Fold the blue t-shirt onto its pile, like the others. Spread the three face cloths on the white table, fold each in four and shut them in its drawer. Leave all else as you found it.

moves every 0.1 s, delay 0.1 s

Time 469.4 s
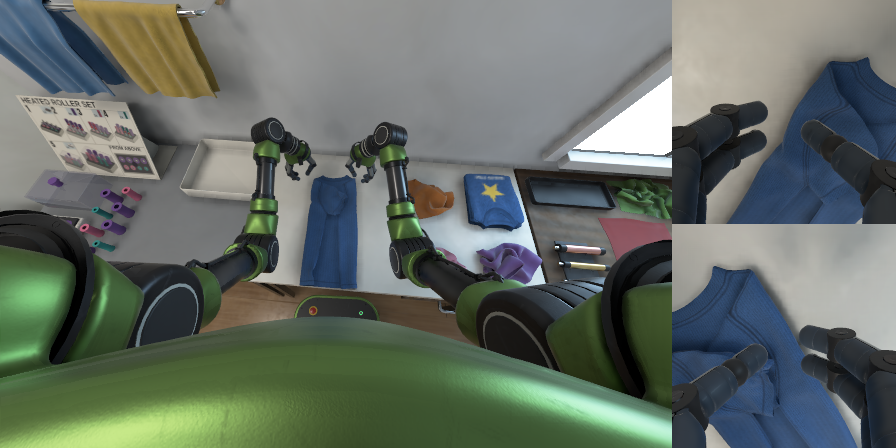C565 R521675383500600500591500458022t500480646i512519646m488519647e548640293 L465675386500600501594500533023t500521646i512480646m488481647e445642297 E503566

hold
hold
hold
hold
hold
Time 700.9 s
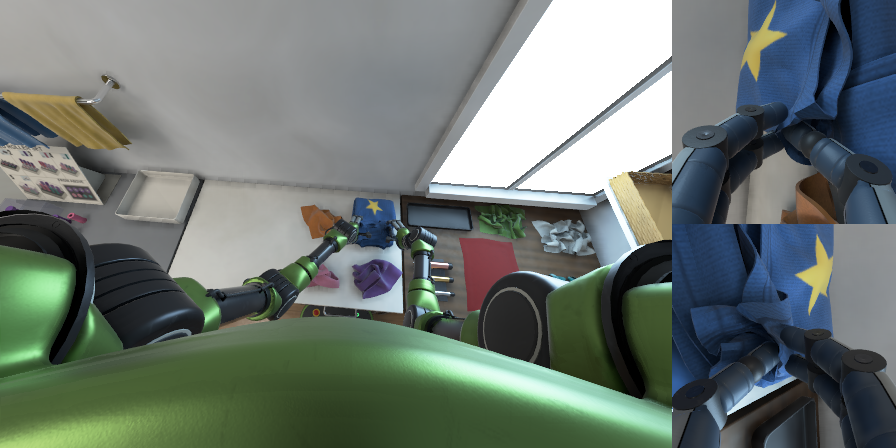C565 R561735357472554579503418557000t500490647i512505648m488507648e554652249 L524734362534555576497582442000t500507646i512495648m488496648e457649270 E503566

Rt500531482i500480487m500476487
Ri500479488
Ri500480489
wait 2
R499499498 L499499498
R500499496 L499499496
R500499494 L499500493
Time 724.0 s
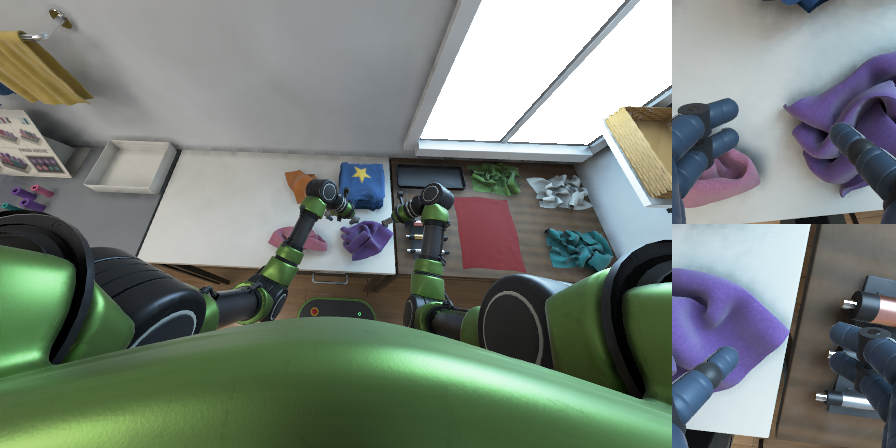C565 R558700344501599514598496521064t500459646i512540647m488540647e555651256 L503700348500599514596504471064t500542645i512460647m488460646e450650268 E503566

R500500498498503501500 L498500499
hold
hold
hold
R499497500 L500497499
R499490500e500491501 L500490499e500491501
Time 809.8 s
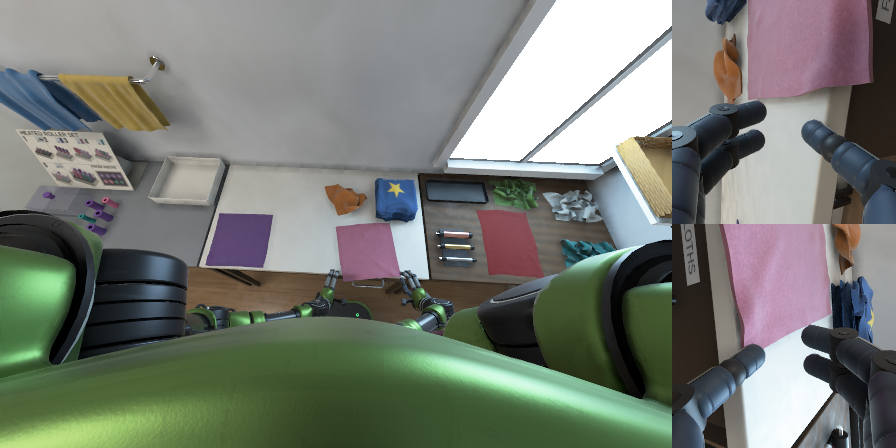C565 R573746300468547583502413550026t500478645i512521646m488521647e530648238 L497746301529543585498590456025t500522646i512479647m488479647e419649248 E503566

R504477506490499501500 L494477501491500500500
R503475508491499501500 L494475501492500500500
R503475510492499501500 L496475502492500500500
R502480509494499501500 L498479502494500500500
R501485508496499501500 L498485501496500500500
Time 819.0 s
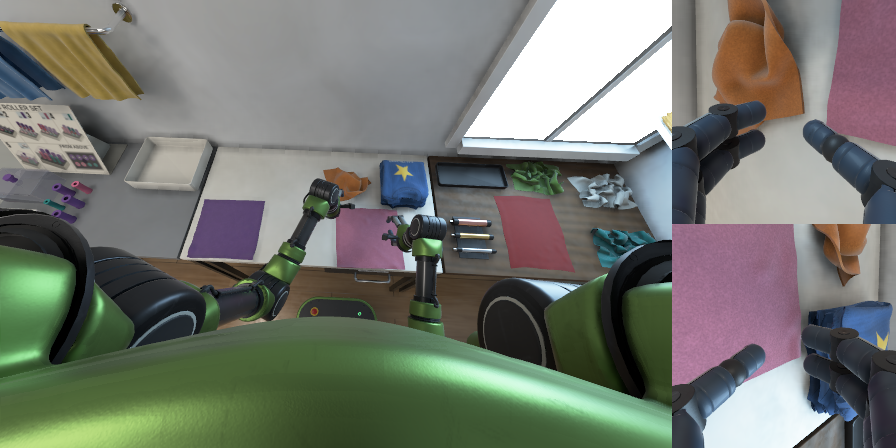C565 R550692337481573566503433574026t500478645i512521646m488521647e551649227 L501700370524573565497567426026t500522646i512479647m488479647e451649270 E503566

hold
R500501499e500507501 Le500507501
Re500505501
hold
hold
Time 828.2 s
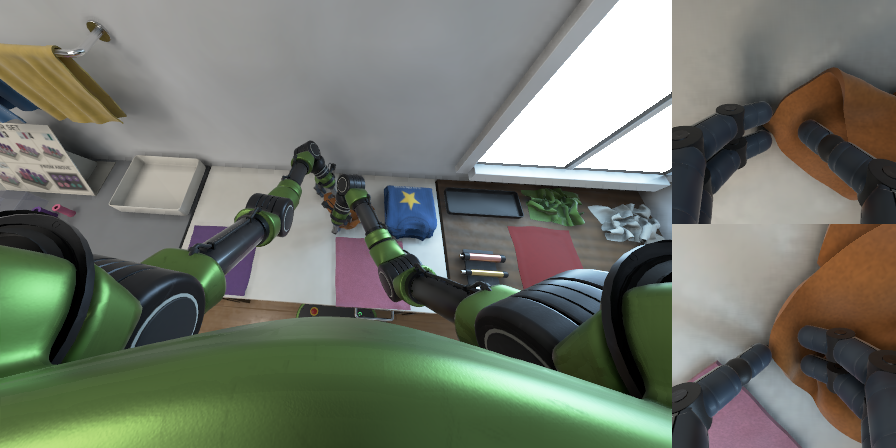C565 R503715347503600505551495586018t500483645i512518646m488518646e541645280 L487714385501600500586499448016t500518645i512484647m488485647e456626316 E503566

Rt500505500i500496500m500496500 Lt500496500i500505500m500506500
Rt500505500i500496500m500496500 Lt500496500i500505500
Rt500505500i500496500m500496500 Lt500496500i500505500m500505500
Rt500505500i500496500m500496500 Lt500496501i500505500m500506500
Rt500505500i500496500m500496500 Lt500496501i500506500m500506500
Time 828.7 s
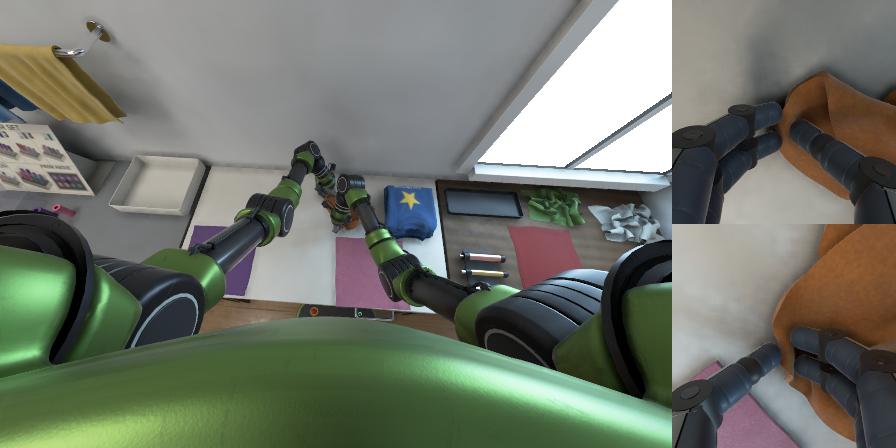C565 R503714347503600505551495586006t500490646i512513646m488513646e541645280 L487714385501600500586500448003t500512645i512491647m488493647e456626316 E503566

Rt500506499i500495500m500495500 Lt500496501i500506500m500506500
Rt500507499i500495500 Lt500499500i500506500m500505499
Rt500502499i500494500m500497500 Lt500493497i500505498m500507497
Rt500512495i500491497m500492497 Lt500483492i500512494m500515493
Rt500522488i500484492m500484493 Lt500475486i500518489m500521488
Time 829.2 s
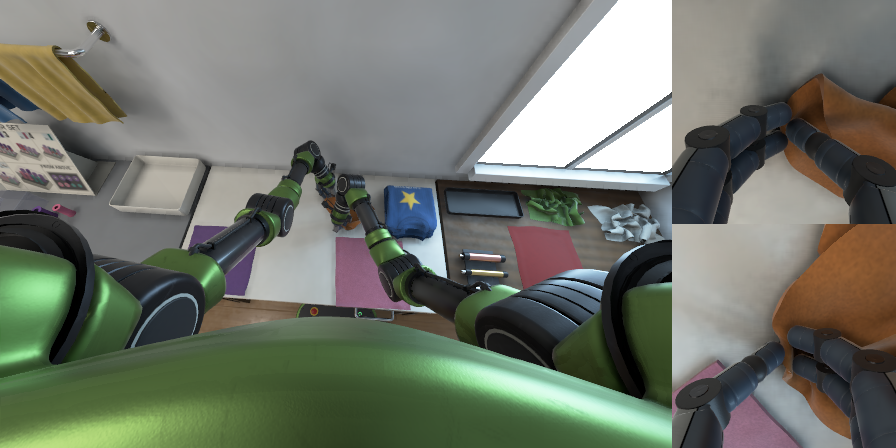C565 R503714347503600505551494586003t500492647i512511648m488512647e541645280 L487714386501600500586500448000t500510646i512497647m488496648e456626316 E503566

Rt500529483i500479489m500478490 Lt500474485i500519489m500523487
Rt500528483 Lm500520488
Lm500519489
hold
Lt500480488
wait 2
L499497498
L498494498500499500500
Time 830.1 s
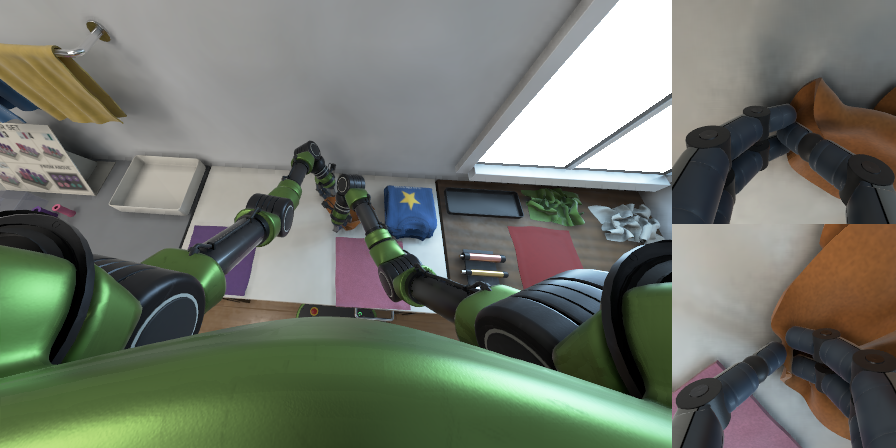C565 R503714347503600505551495586000t500493646i512510647m488511647e541645280 L487714385500600500586500448000t500504643i512500645m488500646e456626315 E503566

L497490499500497500500
L497487500500497500500
L497485500500496500500
L497485500500497500500
L497487500500497500500
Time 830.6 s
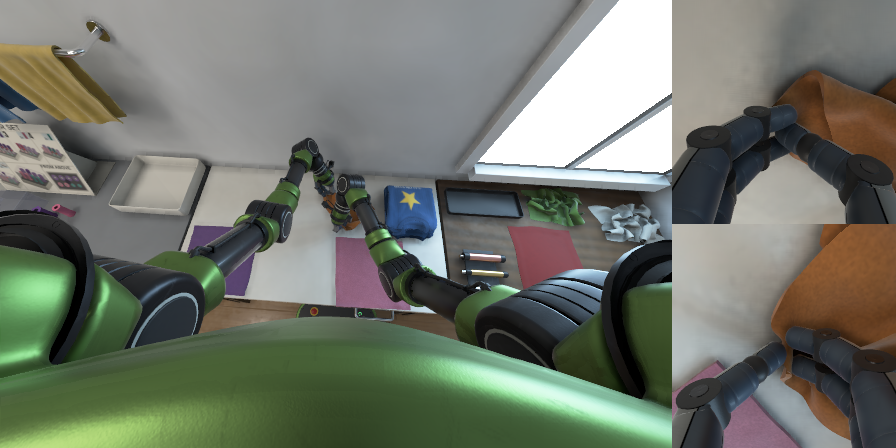C565 R503714347503600505551495586000t500493646i512510647m488511647e541645280 L486710385500600500588500452000t500503643i512500645m488501646e455629312 E503566

L498490499
L499493499500498500500
hold
Lt500489495i500508496m500507495
hold
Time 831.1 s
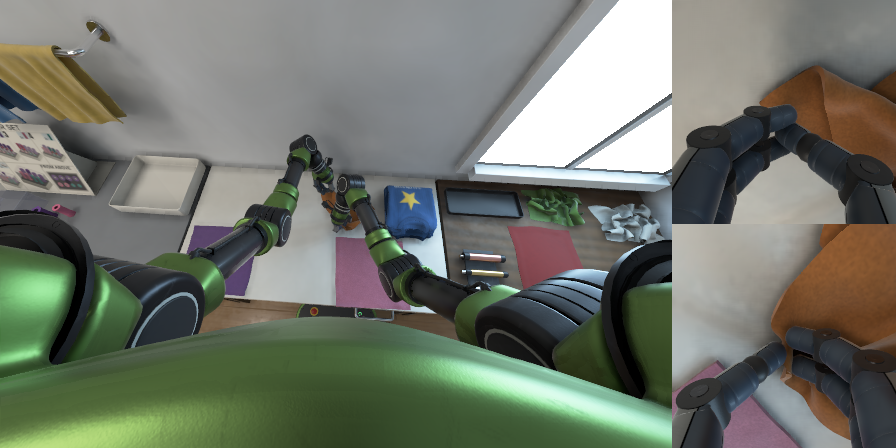C565 R503714347503600505551495586000t500493646i512510647m488511647e541645280 L485706386500600500589500454000t500503643i512500645m488501646e454631310 E503566

Lt500488494i500509495m500508494
Lt500491496i500507496m500507496
Lt500495497i500504497m500504497
Lt500498498i500502498m500502498
Lt500508500i500492500m500492500
Lt500520502i500484501m500481501
Lt500524503i500478502m500475502
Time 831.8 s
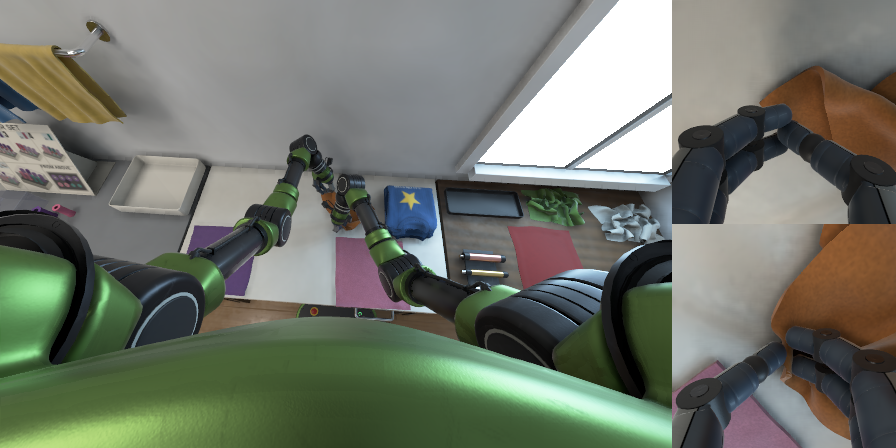C565 R503714347503600505551495586000t500493646i512510647m488511647e541645280 L485706386500600500589500455000t500506643i512495645m488495645e454631310 E503566

Lt500518502i500481501m500481501
hold
hold
Lt500501500i500498500m500499500
Lt500499500
Lt500499500
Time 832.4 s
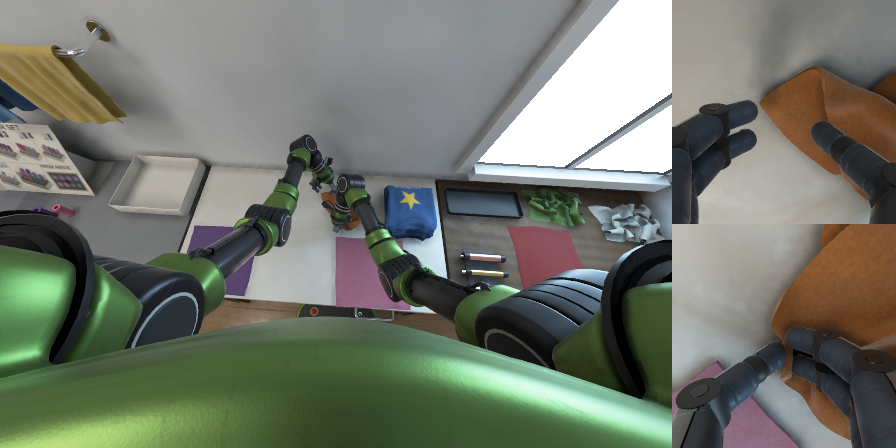C565 R503714347503600505551495586000t500493646i512510647m488511647e541645280 L485706386500600500589500455037t500527645i512473647m488473647e454631310 E503566

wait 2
L499500499500497499500
L498502500499492498500
L496505500499487497500
L495508500499483496500
L496510499499481496500
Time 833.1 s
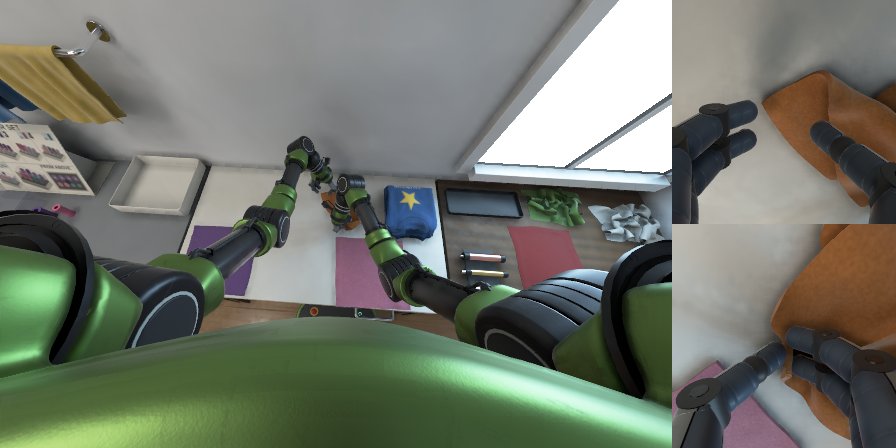C565 R503714347503600505551495586000t500493646i512510647m488511647e541645280 L484708386503600499593497465037t500527645i512473647m488473647e453632310 E503566

L497510499499482496500
L499511499499488497500
L500513499
L500511499
L500509499
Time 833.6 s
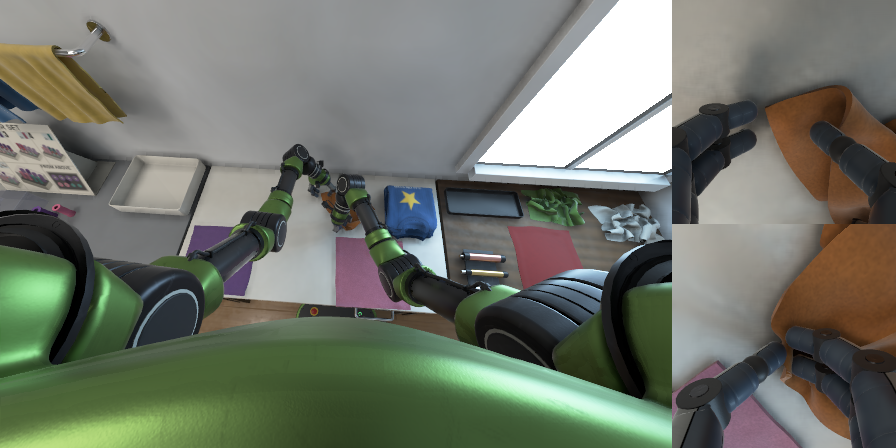C565 R503714347503600505551495586000t500493646i512510647m488511647e541645280 L484713386508600498598492484037t500527645i512473647m488473647e451634307 E503566

L500505499
hold
hold
hold
Lt500495500i500504500m500504500
hold
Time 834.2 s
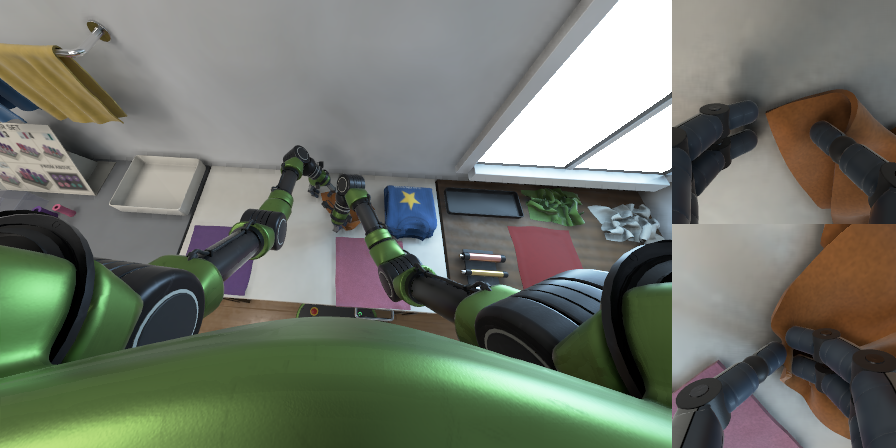C565 R503714347503600505551495586000t500493646i512510647m488511647e541645280 L483714387507600499598492484036t500527645i512474646m488474646e451633309 E503566

Lt500495500m500504500
Lt500495500i500504500m500504500
Lt500495500i500504501m500504501
Lt500495500
Lt500495500i500504500m500504500
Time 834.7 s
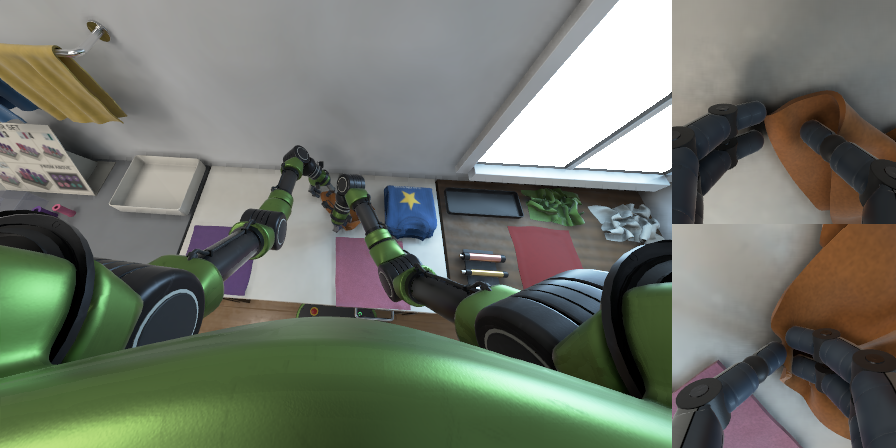C565 R503714347503600505551495586000t500493646i512510647m488511647e541645280 L484714387508600499598492484023t500520645i512480646m488479646e451633309 E503566

Lt500495500i500505500m500505500
Lt500495500i500505500m500505500
Lt500495500i500504500m500504500
Lt500495500i500505500m500504500
Lt500495500i500505500m500505500
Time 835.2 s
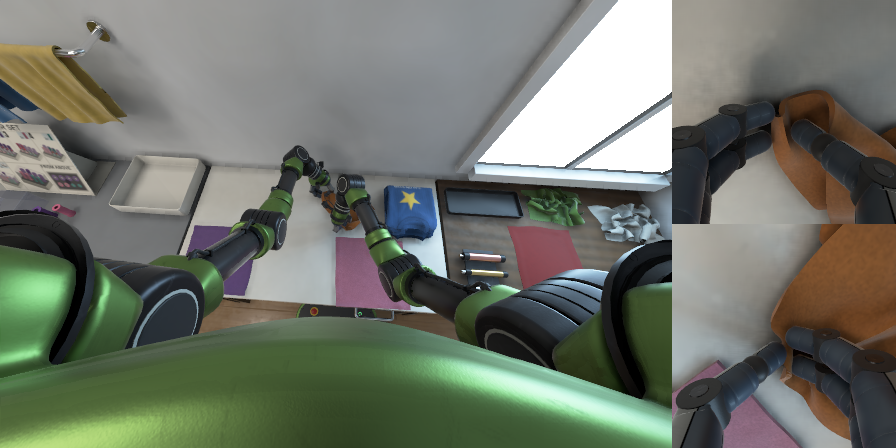C565 R503714347503600505551495586000t500493646i512510647m488511647e541645280 L484714387508600499598492484011t500513645i512485646m488485646e451633309 E503566

Lt500495500i500505500
Lt500500501i500505500m500505500
Lt500501500i500505500m500505500
Li500505500m500505500
Li500506500m500505500
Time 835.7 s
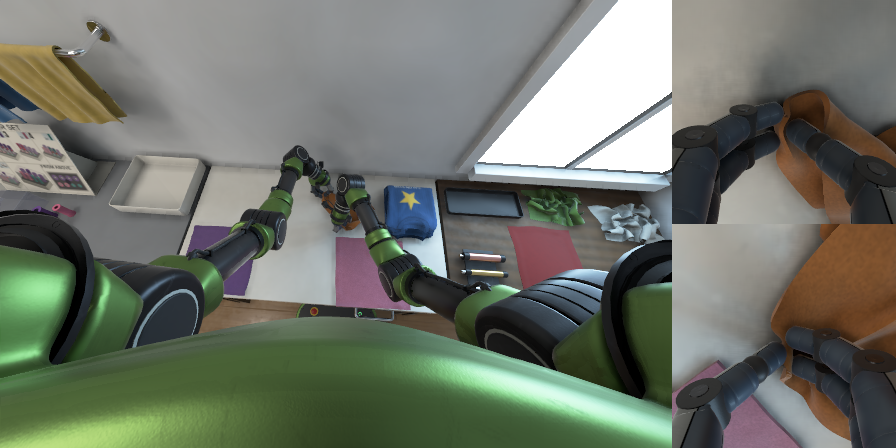C565 R503714347503600505551495586000t500493646i512510647m488511647e541645280 L484714387508600499598492484002t500511645i512491647m488491647e451633309 E503566

Li500506500m500505500
Li500506499m500506499
Li500506499m500506499
Lt500490496i500509496m500508496
Lt500481491i500515492m500514493
Lt500474486i500520488m500519489
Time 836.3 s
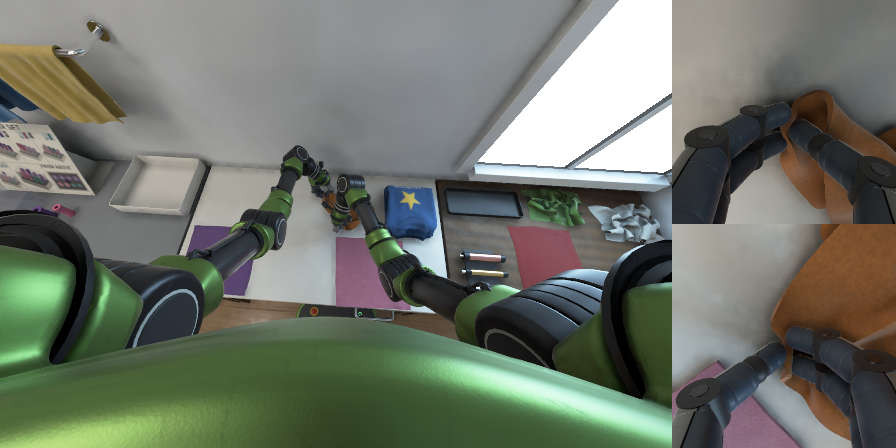C565 R503714347503600505551495586000t500493646i512510647m488511647e541645280 L484714387508600499598492484000t500512645i512497647m488496647e451633309 E503566

hold
L500502498
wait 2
R501500499501500500500 L500501498
R501498499502500500500 L500500498501502501500
R501496498503500500500 L500498498502503502500
R501494498504500500500 L500496498503504502500
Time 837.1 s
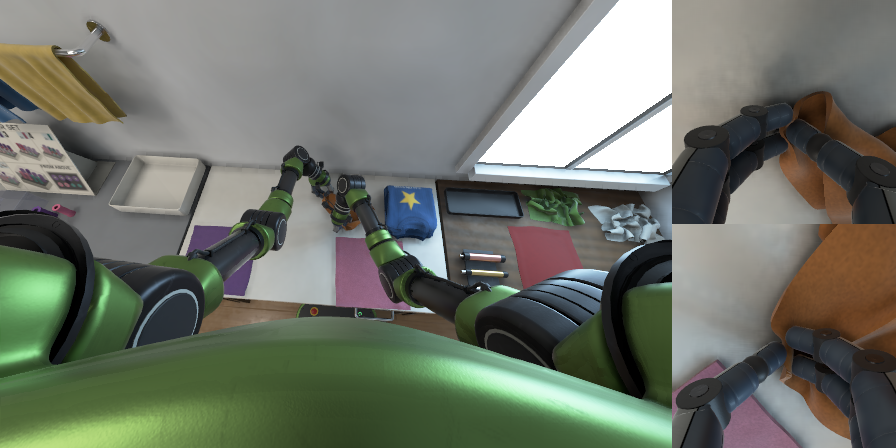C565 R503714347503600506551493586000t500493646i512510647m488511647e541645279 L484714386508600499598492483000t500510645i512498647m488497646e451633308 E503566

R501491499506500500500 L499494498503505502500
R501490499507500500500 L499492497503507502500
R502488500508500500500 L499490497504508502500
R503486500509500500500 L500489497505508502500
R504485500511500500500 L499488497505509503500
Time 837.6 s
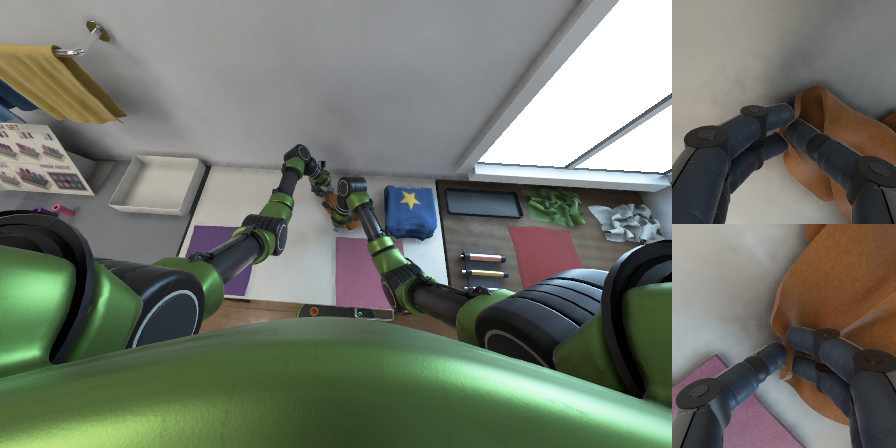C565 R504710347503599516551485585000t500494646i512510647m488511647e543647273 L483712386505600504596496473000t500510645i512497647m488497646e451635305 E503566

R504484501511500500500 L499487497505510503500
R505484501512500501500 L499486497505511503500
R506484502512500501500 L499487496506511503500
R506484502511498500500 L498487495507512503500
R507484503511496499500 L498486495508513503500
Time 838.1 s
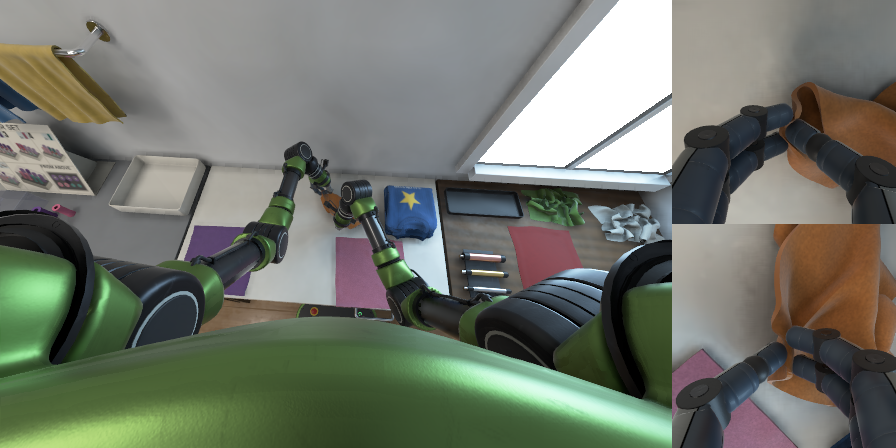C565 R506703349502594533551470581000t500494646i512510647m488511647e546650265 L483706385502599512591504458000t500510645i512497647m488497646e452638301 E503566

R509484503510494499500 L498486494510515502500
R512483505510492499500 L497486494511517502500
R514483506510491499500 L497486492512518501500
R516483507510491498500 L497486493512518501500
R517484507510491498500 L496486492512518501500
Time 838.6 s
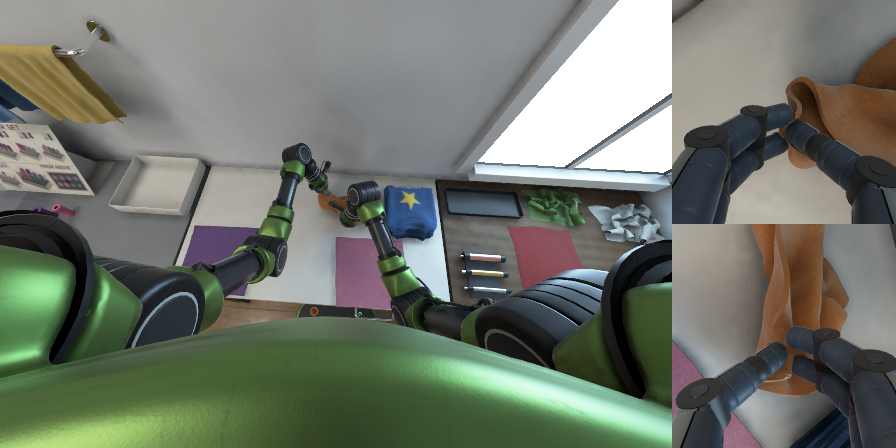C565 R511695352498588548542457580000t500498644i512505645m488510647e549651259 L481700383504596528577515438000t500510644i512497647m488497646e451642294 E503566

R518484508510491498500t500521486i500487493 L496486492512518502500
R518485508510491499500 L496486492512518502500
R518486509510491499500 L496486492512517501500
R517488508509491499500 L496486491512517501500
R516488509509492498500 L496486492512517502500
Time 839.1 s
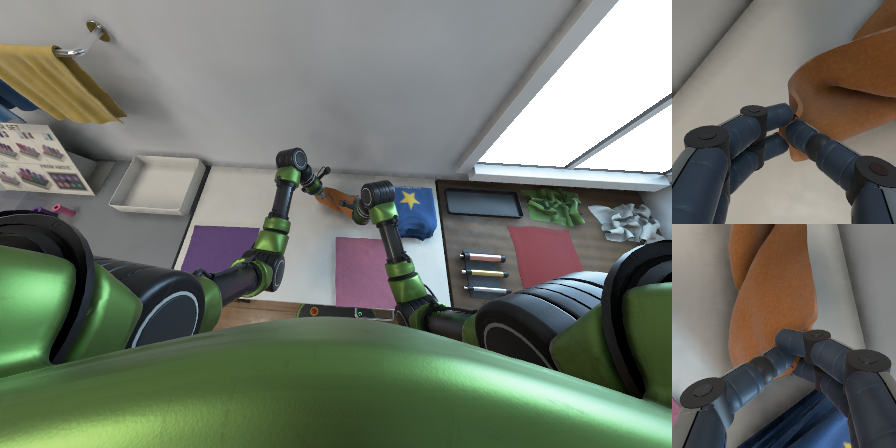C565 R519688356492579560529444577000t500499644i512503644m488510647e551651255 L480693380513589544557530423000t500509644i512497647m488497646e449646285 E503566

R515489509508493498500 L497487492512515503500t500477487
R514489509507493498500 L497487492512514504500
R514491509507493498500 L497487493512513505500
R513491509507493497500 L497487492512512505500
R513491509507494497500t500520487 L497488492512512505500
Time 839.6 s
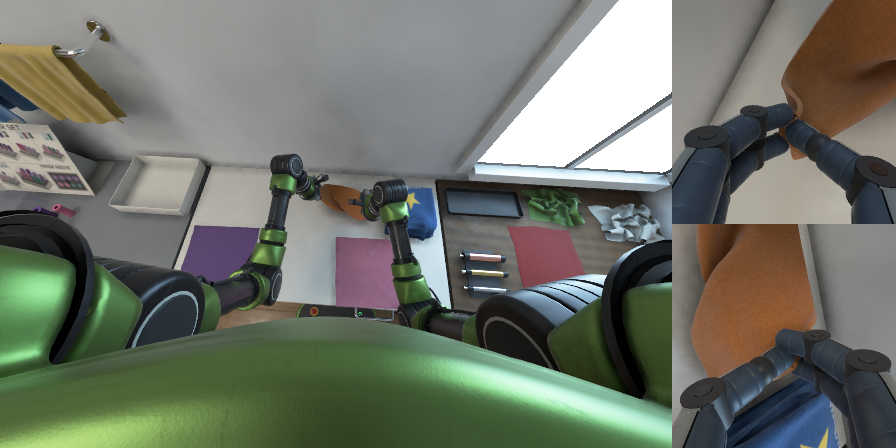C565 R525683361486572568519434573000t500499643i512503644m488510647e552652253 L478687377520580556536548420000t500509644i512498646m488498646e447649276 E503566

R513491509506494497500 L498488492512512505500
R512493508506494498500 L498488493511512505500
R511494508506494498500 L498489493510511505500
R510495507505495498500 L498490494509510504500
R508495507504495498500 L498491494509508503500
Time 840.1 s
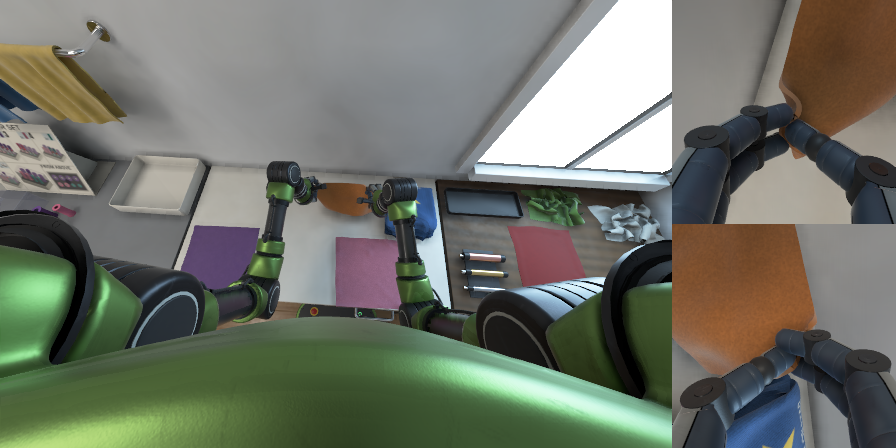C565 R531680365482566573509427568000t500499643i512503644m488510647e553652253 L477682374525571565517563425000t500509644i512498646m488498646e446650269 E503566

R507496506504496499500 L498493495508507503500
R506497505503497499500 L498494496506506503500
R505498503502498499500 L499495496504505502500
R503498502502498499500 L499496497503503501500
R502499501
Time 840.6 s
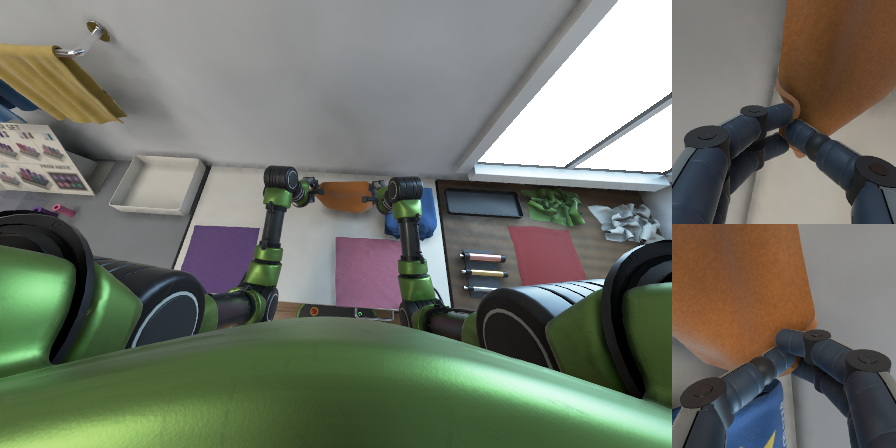C565 R534679368479563575504424565000t500499643i512503644m488510647e553652254 L477679373529566569507571430000t500509644i512498646m488498646e445651264 E503566

hold
L500499499501500500500
hold
hold
R500499499 L500499499
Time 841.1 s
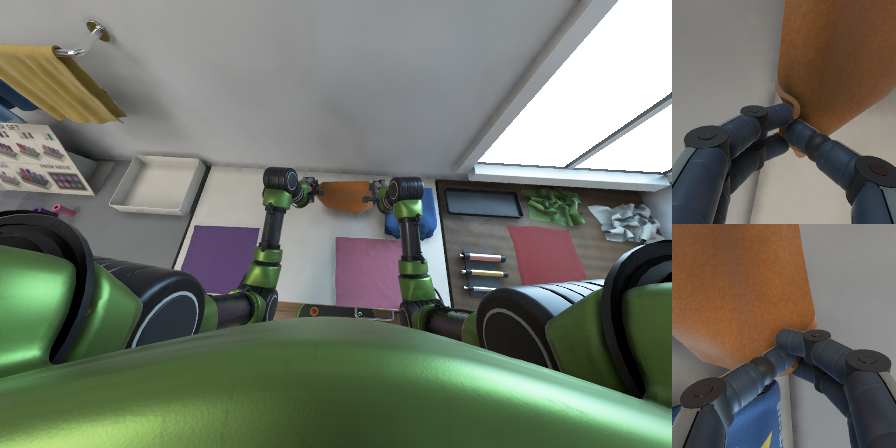C565 R534679369478562575503423564000t500499643i512503644m488510647e553652254 L477679373530565570507572431000t500509644i512498646m488498646e445651263 E503566

R500496499e500497501 L500496499e500496502
R500490499e500491501 L500490499e500491502
R500483499e500483501 L500483499e500483501
R500476499e500478501 L500476499e500478502
R500470499e500475502 L500470499e500475503
R500468499e500475503 L500468499e500475503
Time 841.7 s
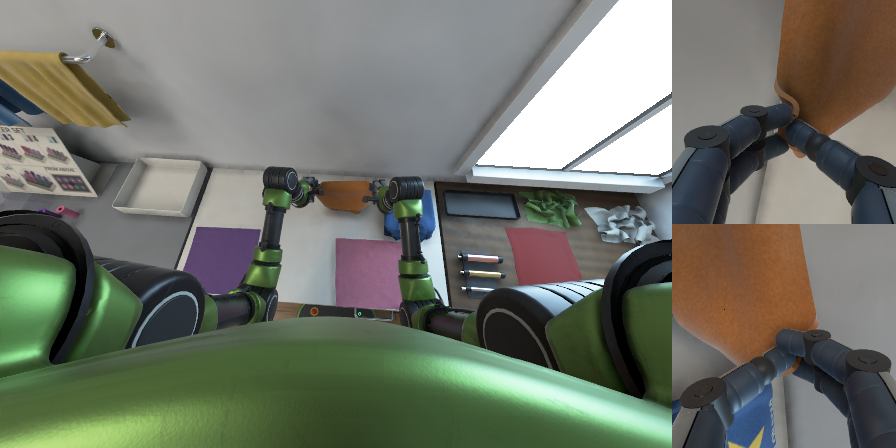C565 R534678368478562575503423564000t500499643i512503644m488510647e553652254 L477678373530565570507572431000t500509644i512498646m488498646e445651263 E503566

R500472499e500475502 L500472499e500475502
R500474499e500475501 L500474499e500475502
R500475499e500475501 L500475499e500475501
R500476499e500475501 L500476499e500475501
R500476499e500475501 L500476499e500475501
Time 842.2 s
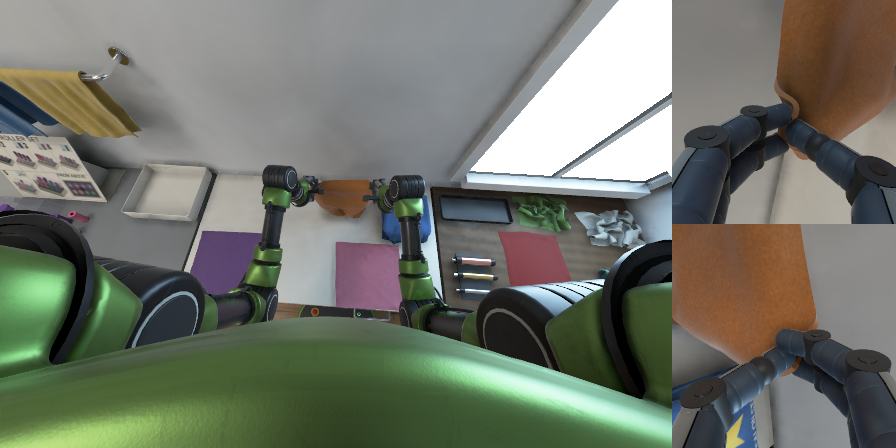C565 R534677368479562575503423564000t500499643i512503644m488510647e553652255 L477677373530565570507572431000t500509644i512498646m488498646e445651263 E503566

R500474499e500475501 L499475499e500475501
R500474499e500475501 L499474499e500475501
R500474499e500475501 L500474499e500475501
R500475499e500475501 L500475499e500475501
R500476499e500475501 L500476499e500475501
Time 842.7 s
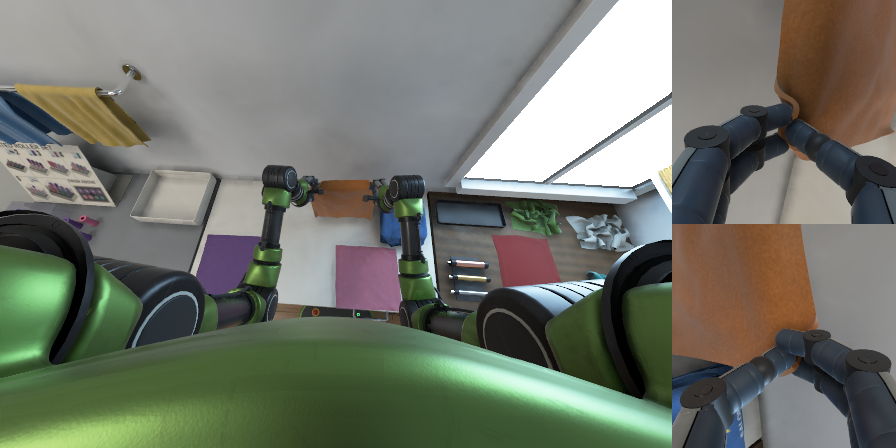C565 R534677369478562575503423564000t500499643i512503644m488510647e553652255 L477677373530565570507572431000t500509644i512498646m488498646e445651263 E503566

R500476499e500475501 L500476499e500475501
R500479499e500475500 L500479498e500475500
R500484499e500478499 L500484498e500479499
R500491498 L500491498
L500496499
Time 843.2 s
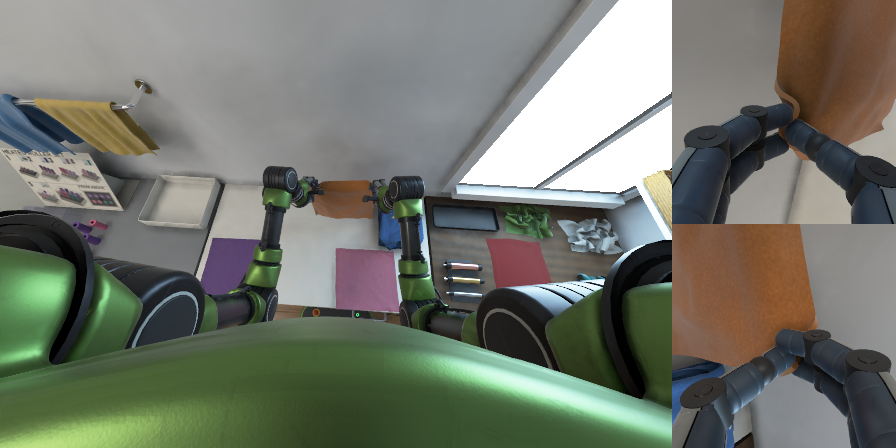C565 R534678369478562575503423564000t500499643i512503644m488510647e553652254 L477678373530565570507572431000t500509644i512498646m488498646e445651263 E503566

hold
hold
hold
hold
hold
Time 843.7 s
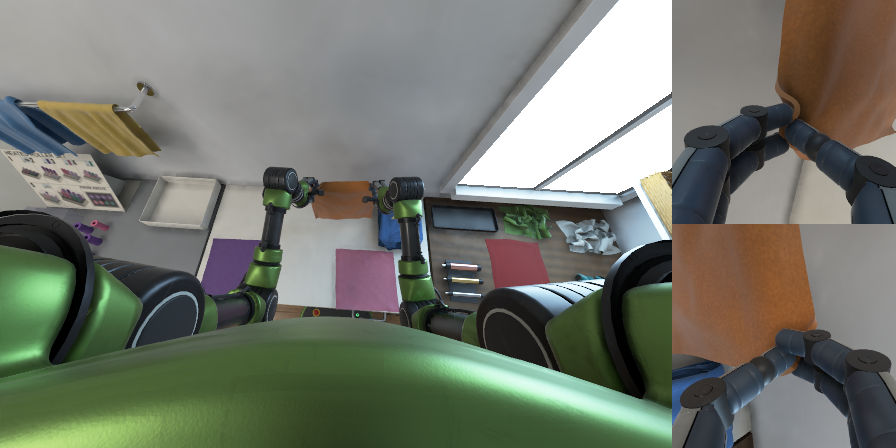C565 R534679368478562575503423564000t500499643i512503644m488510647e553652254 L477679373530565570507572431000t500509644i512498646m488498646e445651263 E503566

R500499499
hold
hold
hold
hold
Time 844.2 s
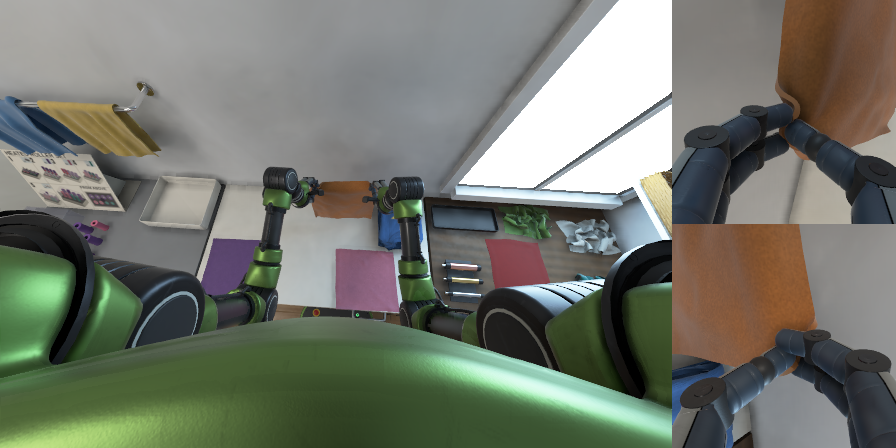C565 R534679369478562575503423564000t500499643i512503644m488510647e553652254 L477679373530565570507572431000t500509644i512498646m488498646e445651263 E503566

hold
hold
hold
hold
B500501500
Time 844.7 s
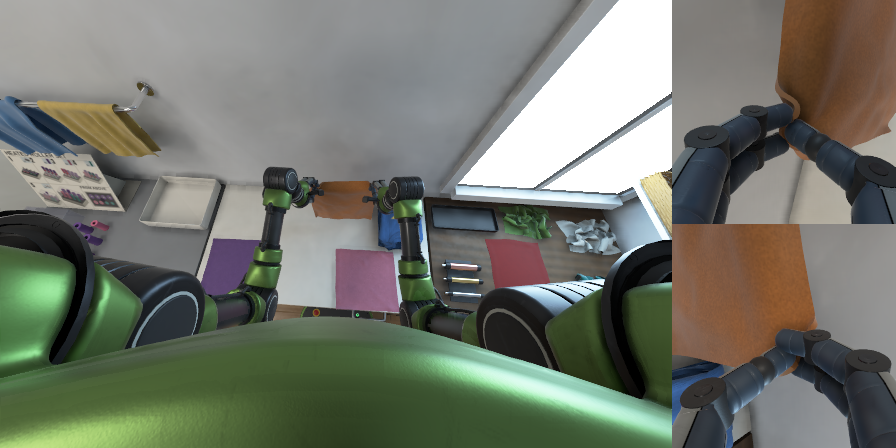C565 R534679369478562575503423564000t500499643i512503644m488510647e553652254 L477678373530565570507572431000t500509644i512498646m488498646e445651263 E503566

B497508500
B492521499
R497498498500500500500 B488534498
B484544498
B481552499
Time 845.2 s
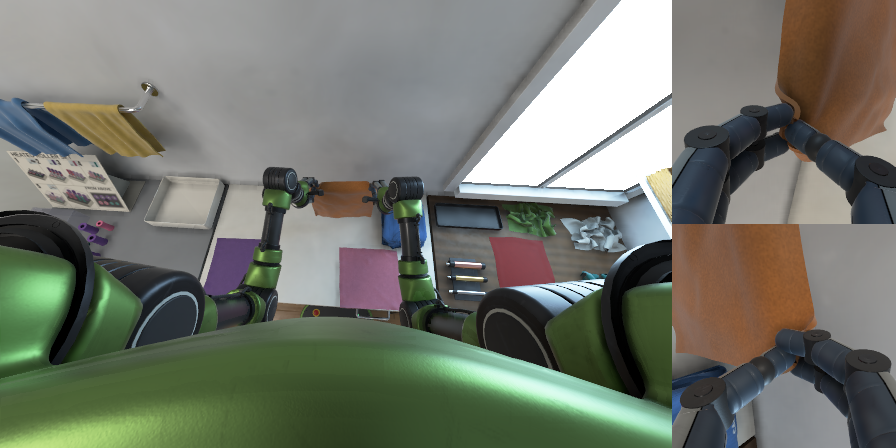C565 R532679368478562575504423564000t500499643i512503644m488510647e549652253 L475678372529565570506572431000t500509644i512498646m488498646e441651261 E503566

L496499498500501500500 B480555499
B481553498
B482548498
B485540498
B490529499
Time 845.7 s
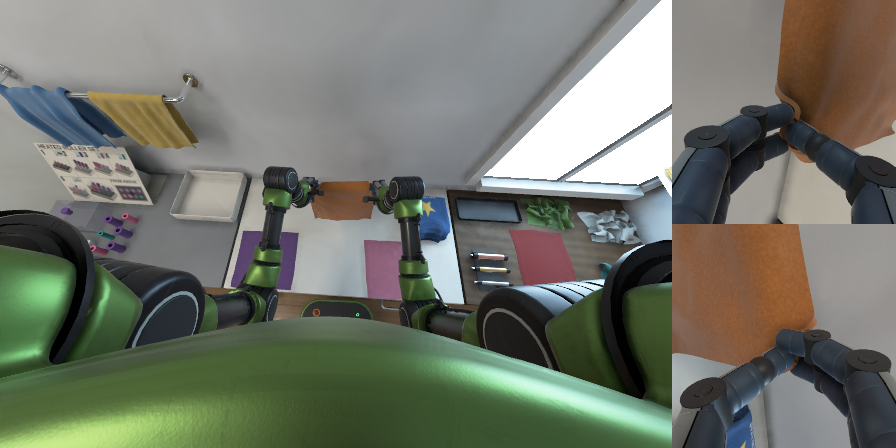C565 R535678369479562575503423564000t500499643i512503644m488510647e555652255 L478678373530565570506572431000t500509644i512498646m488498646e448651264 E503566

B495515500
hold
hold
hold
hold
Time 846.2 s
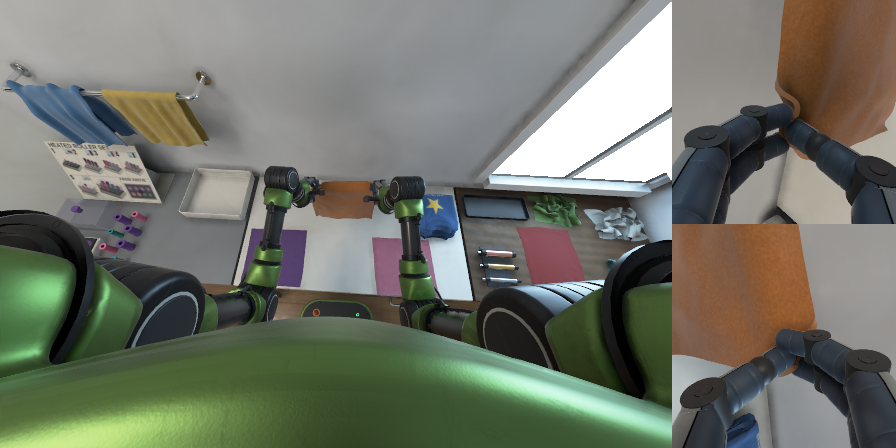C565 R535679369478562575504423564000t500499643i512503644m488510647e554652255 L478678373530565570506572431000t500509644i512498646m488498646e446651264 E503566

R496498497 L496499497
hold
hold
hold
hold
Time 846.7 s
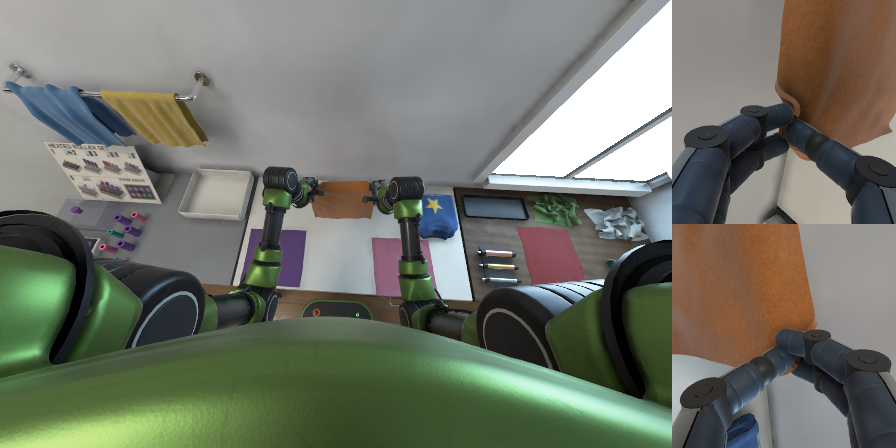C565 R534678369478562575503423564000t500499643i512503644m488510647e554652254 L477678373530565570506572431000t500509644i512498646m488498646e446651263 E503566

hold
hold
hold
hold
hold
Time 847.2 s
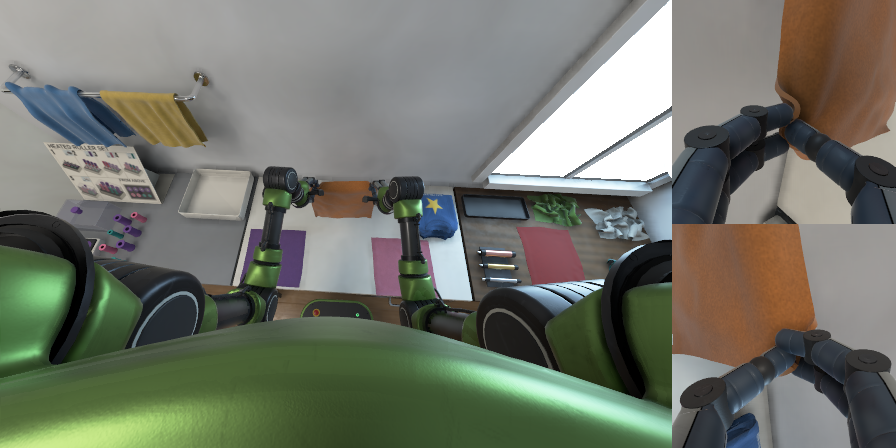C565 R534679368478562575504423564000t500499643i512503644m488510647e553652254 L477678373530565570506572431000t500509644i512498646m488498646e445651263 E503566

hold
hold
R499502501 L499502500
R497505503499500500500 L496505501500501501500
R494508504 L493509501501502502500
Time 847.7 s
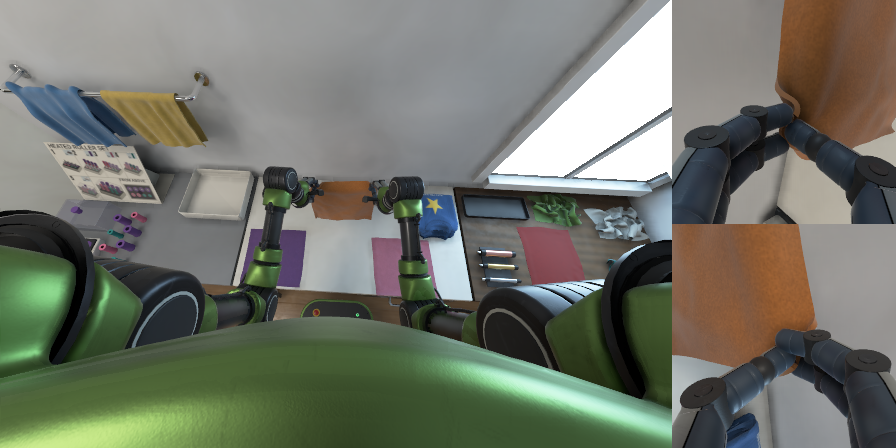C565 R534679369478562575503423564000t500499643i512503644m488510647e553652254 L477679373530565570506572431000t500509644i512498646m488498646e445651263 E503566

R493511505498499500500 L492512501501502503500
R492514504498499500500 L491515501501502504500
R492517503497499500500 L491517500501502504500
R494520500 L493520498500502504500
R497522496498499500500 L496522494500502503500
